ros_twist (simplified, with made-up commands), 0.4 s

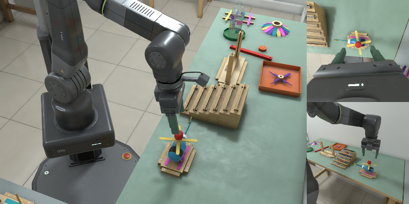R 397 288 977, 8 17 -98, 89 -45 -1, 77. Camera 1051 50 1685, -71 18 -68, 25 97 0

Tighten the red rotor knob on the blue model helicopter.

twist: {linear: {x: -0.054, y: -0.075, z: 0.081}, angular: {x: 0.60, y: -0.29, z: 0.13}}
gripper: {position: 0.077}
